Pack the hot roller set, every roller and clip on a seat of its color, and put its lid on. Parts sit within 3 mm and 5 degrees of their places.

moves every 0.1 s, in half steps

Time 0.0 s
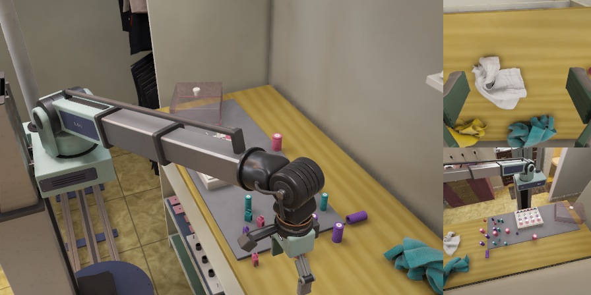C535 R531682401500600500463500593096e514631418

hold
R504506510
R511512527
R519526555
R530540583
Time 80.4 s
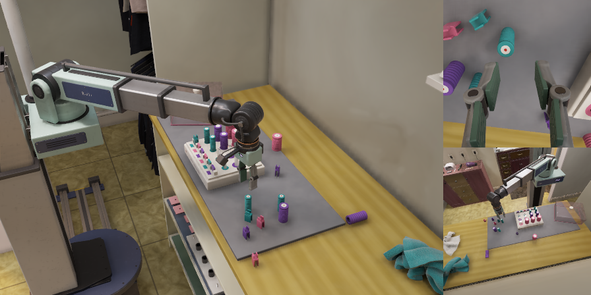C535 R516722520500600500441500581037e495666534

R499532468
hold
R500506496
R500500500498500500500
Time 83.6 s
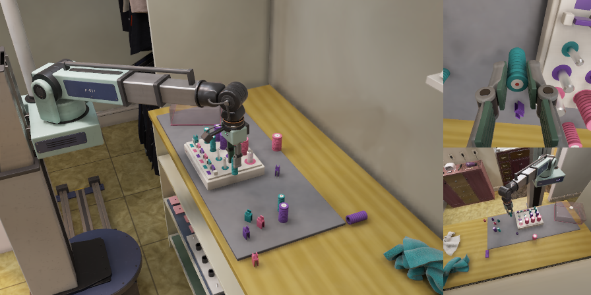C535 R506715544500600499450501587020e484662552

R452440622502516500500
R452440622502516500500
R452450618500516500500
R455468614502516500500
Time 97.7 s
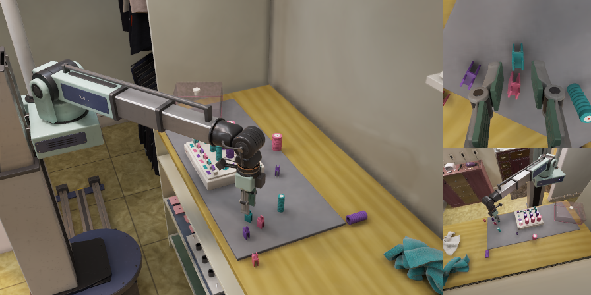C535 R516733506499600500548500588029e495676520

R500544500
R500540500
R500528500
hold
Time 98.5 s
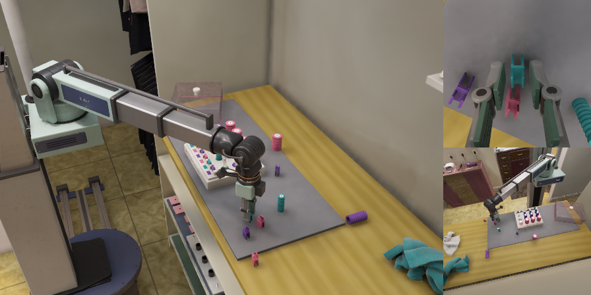C535 R516740506499600500547500588016e495682520

hold
R500498502
R498486506500502500500
R493470516500506500495
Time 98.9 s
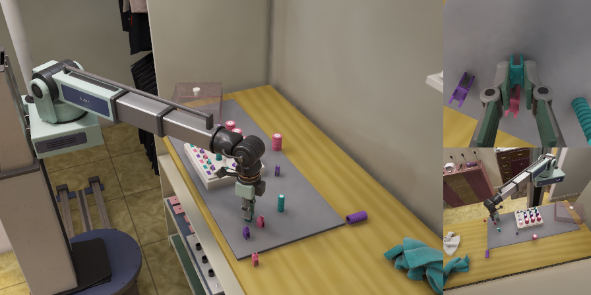C535 R516739507499600500547500588012e495682520

R478460541500514500500
R465454568500524500500
R452454594500532500500
R445452610500538500500
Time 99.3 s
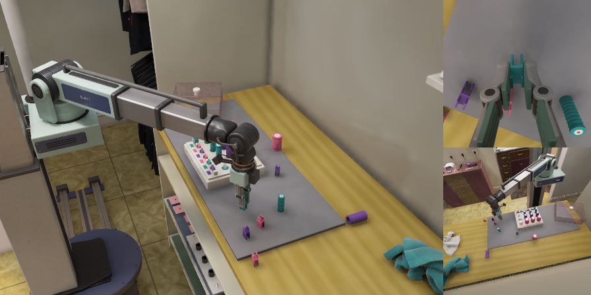C535 R511733515500600500556500583012e490676528

R441454615500540500500
R438452619500542500500
R438452619500542500500
R438452619500542500500
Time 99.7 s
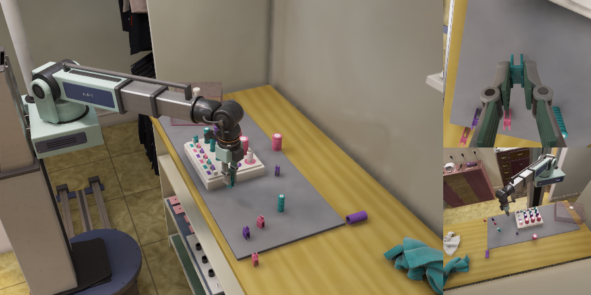C535 R501725534500600500573500568012e479669546

R438452617500542500500
R440454617502542500500
R443460613502542500500
R447470606502538500500
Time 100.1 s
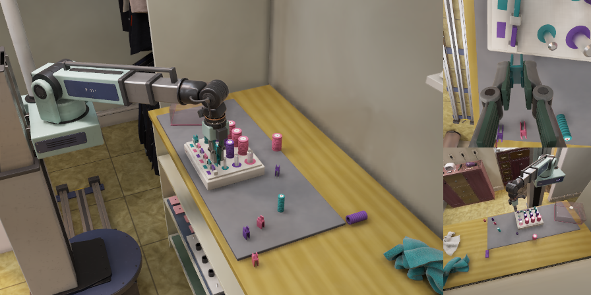C535 R491717552500600500587500549012e469663563

R460494578500528500500
R474516549
R487524521500508500500
hold
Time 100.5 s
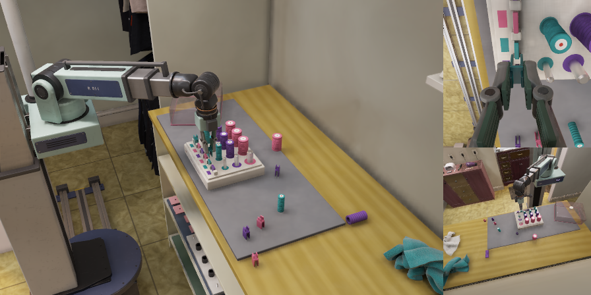C535 R486717562500600499592500538012e463664572

hold
hold
hold
R500512500
R500524500
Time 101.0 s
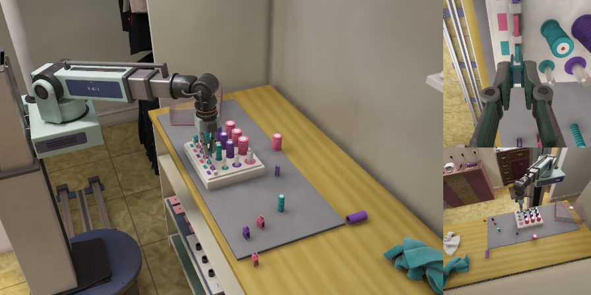C535 R486719563500600500593500537012e462665572

R500538500
R500542500
R500544500
R500538500
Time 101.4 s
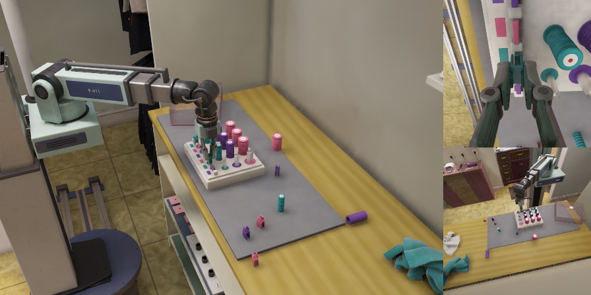C535 R486725563500600500593500537012e462670572

R500528500
hold
hold
hold
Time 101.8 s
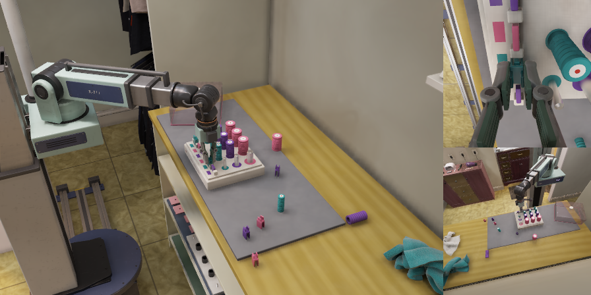C535 R486728563500600500593500537012e462672572

R500502500500500500510
R500502500500500500508
hold
hold
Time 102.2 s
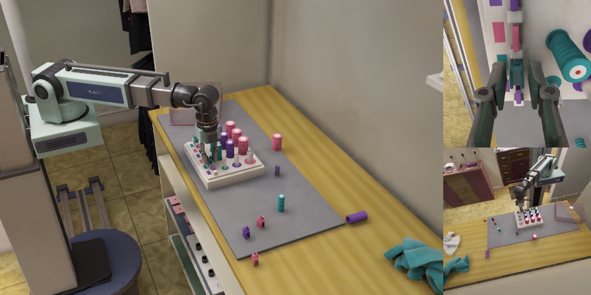C535 R486729563500600500593500537020e462673572

R500490500
R500472500
R508444500500502500500
R518416499500506500500
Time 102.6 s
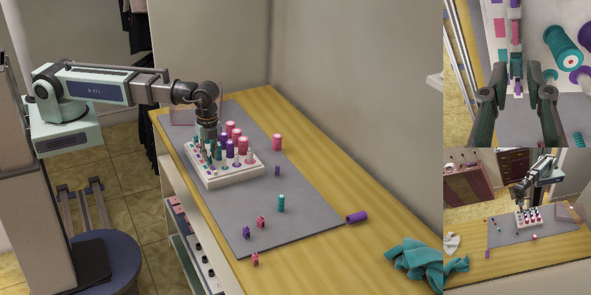C535 R486723563500600500593500537021e462670572

R548418498500516500500
R588446498500528500500
R624480498502540500500
R644504497502546500500
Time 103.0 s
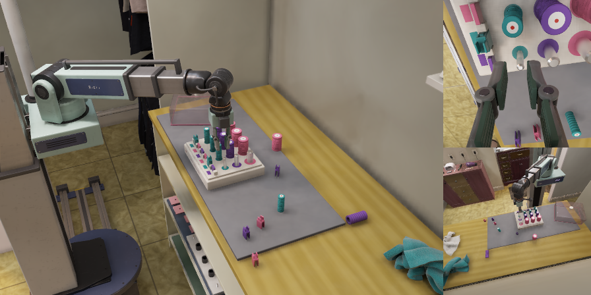C535 R500715563500600500598500522021e473661571

R650512495500550500509
R652514495500550500500
R652512495500550500500
R652514495500550500500
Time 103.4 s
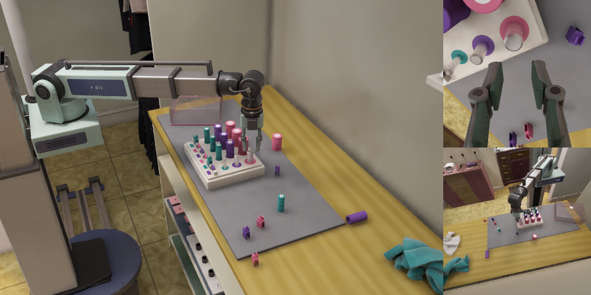C535 R524717562499600500600501495030e498662570

R640526497500546500500
R620548498500538498500
R584564498500528498500
R546568498
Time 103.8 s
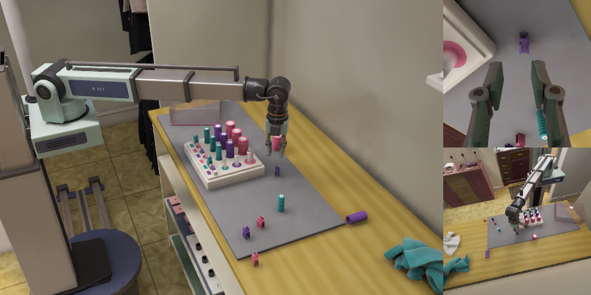C535 R542724562499600500597501474030e518667569

R520556499
hold
hold
R500504500
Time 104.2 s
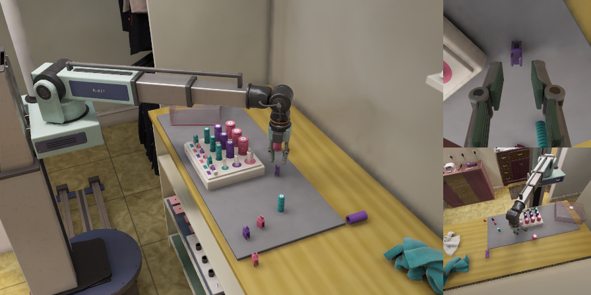C535 R544730562500600500596500472030e520673568

hold
hold
R500512500
R500526500500502500500
R500538500
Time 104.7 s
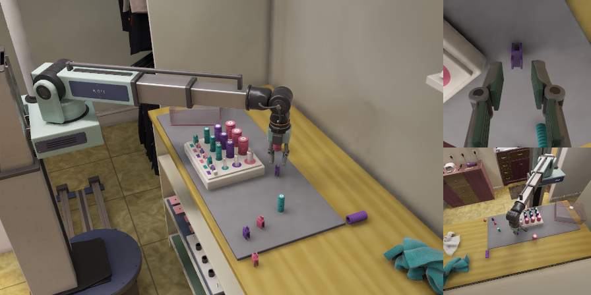C535 R544732562500600500596500472030e520675568

R500542500
R500542500
R498538500
R500526500
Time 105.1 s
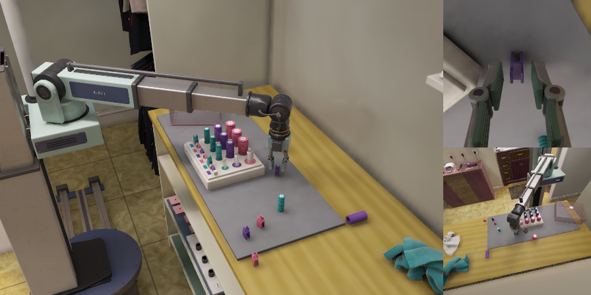C535 R544739562500600500596500472030e520681568

R500514500
R500506500
R500502500500500500478
hold
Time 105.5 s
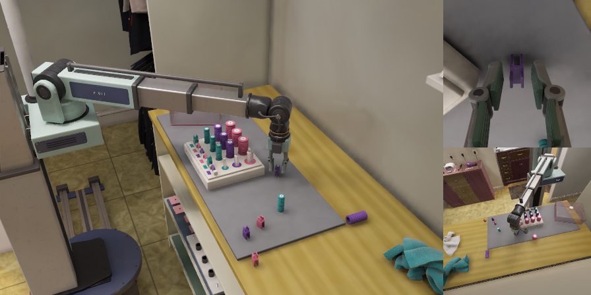C535 R544740562500600500596500472029e520682568

hold
hold
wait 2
R500498500500500500495
R500482500
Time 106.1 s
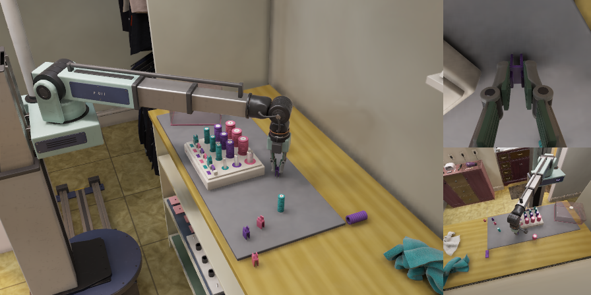C535 R544740562500600500596500472012e520682568

R500460500
R500426500
R500396500
R498372502
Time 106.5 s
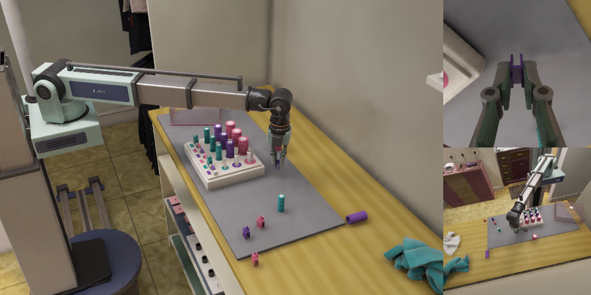C535 R544731562500600500596500472012e520674568

R492364504500498500500
R461382512500490500500
R427410521500478500500
R390448531500468502500
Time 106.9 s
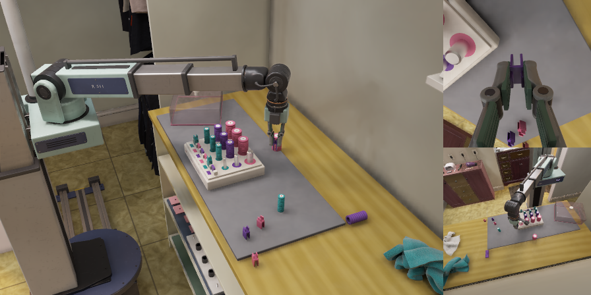C535 R539711563500600500597500476012e515657570

R370476536500462502500
R360496540500458502500
R358504541500456500500
R356506541500456500500
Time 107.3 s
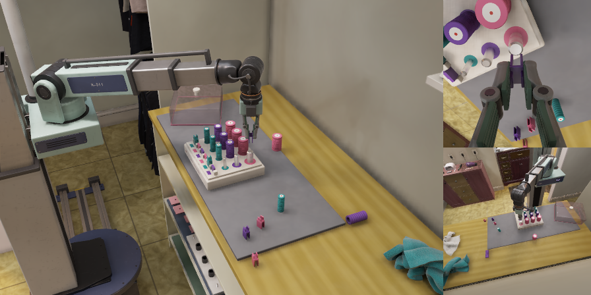C535 R518708569500600500600500498012e494655575

R356506541500456500500
R358506539500458502500
R360508540500458502500
R370522536500462502500
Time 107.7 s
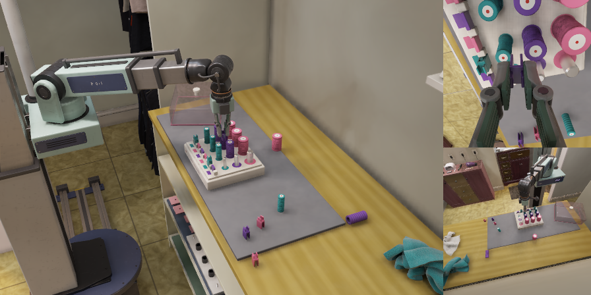C535 R495709575500600500598500522012e471656581

R384536533500466500500
R419550522500476500500
R453552514
R482540505
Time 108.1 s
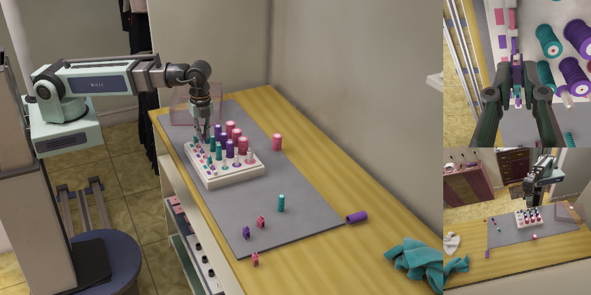C535 R480715579500600500593500536012e456662585

hold
hold
hold
hold
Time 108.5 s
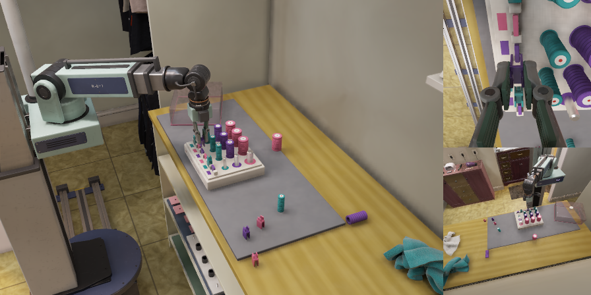C535 R479719579500600500593500537012e455665586

R500512500
R500524502
R500538502
R500542500500498500500
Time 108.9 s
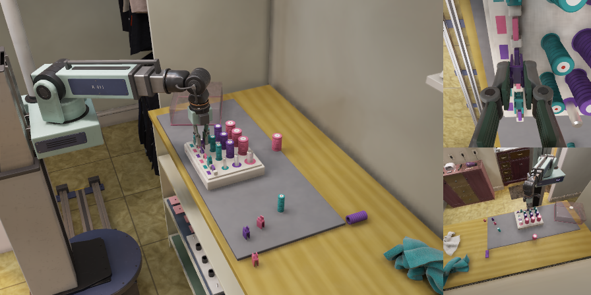C535 R479722579500600500593500537012e455667586

R500544500
R500538500
R500528500
hold
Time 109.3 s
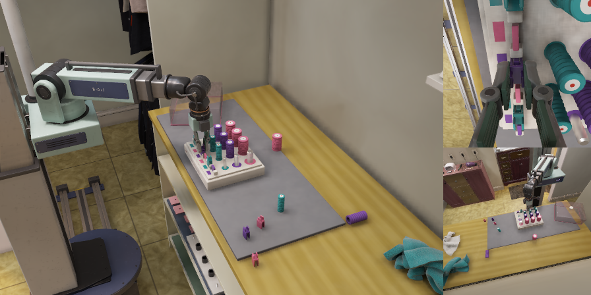C535 R479728579500600500593500538012e455672586

hold
hold
R500502500500500500510
R500502500500500500508
hold
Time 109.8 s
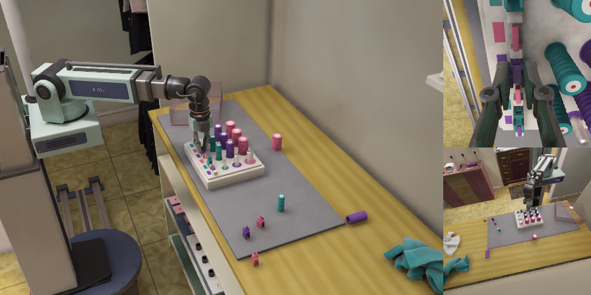C535 R479729579500600500593500538020e455673586

hold
R500496500
R500482500
R500460500
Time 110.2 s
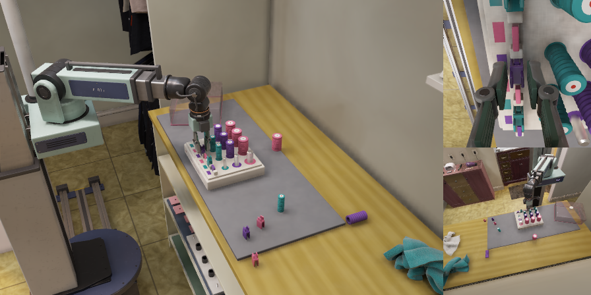C535 R479728579500600500593500538021e455672586

R502428498
R507406488
R522416459500496500500
R541442426500492500500
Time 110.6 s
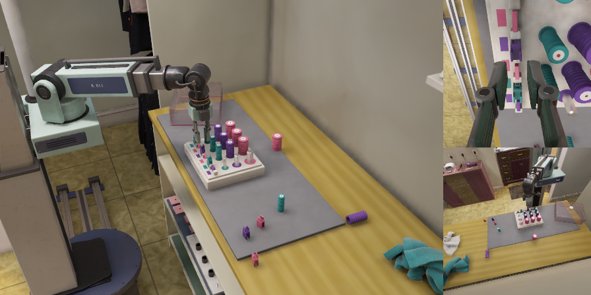C535 R480716577500600500592500538021e456662584

R557478397500488500500
R565504383500486500509
R568518377500486500500
R568524375500486500500
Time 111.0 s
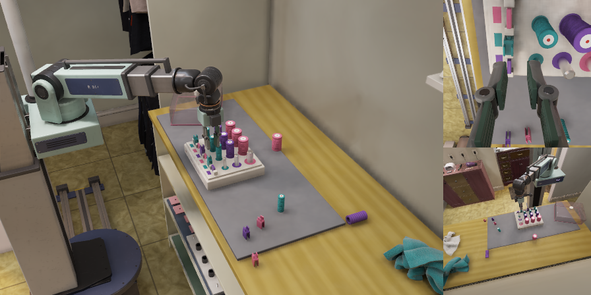C535 R490714561500600500590500545022e467660569

R568524373500486500500
R568526373500486500500
R568526373500486500500
R570526375498486500500
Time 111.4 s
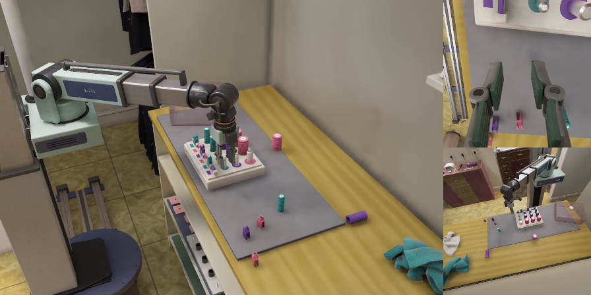C535 R501718541500600501586500551030e479663551

R570526375498486500500
R570526375498486500500
R568524375500486500500
R568524375500486500500
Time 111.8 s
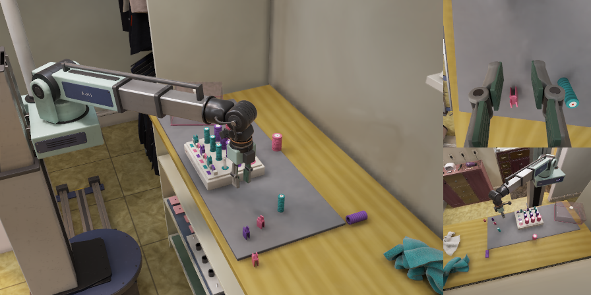C535 R513722521500600500581500558030e492667533

R566526379500486500500
R561526389498488500500
R546532414498490500500
R529536445
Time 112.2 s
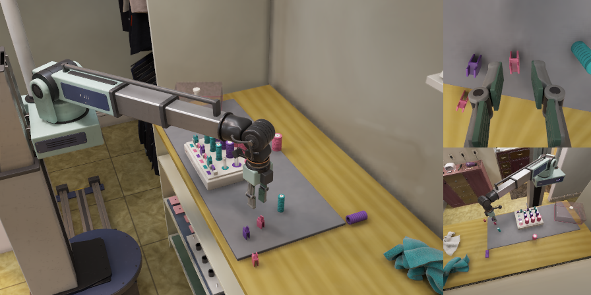C535 R523726503499600500577500564030e503670516

R513530473
R504518490
hold
hold
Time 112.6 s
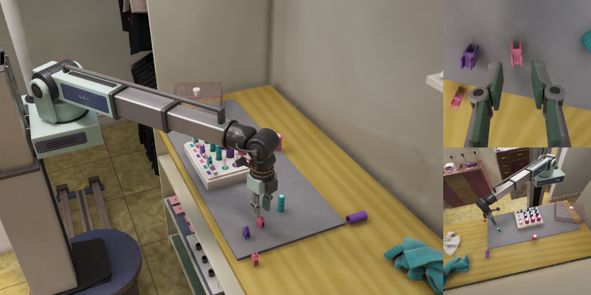C535 R525730500500600500576500565030e504674513

R500500500
hold
R500506500500496500500
R500518500500492500500
R500530500500488500500
R500540500500490500500
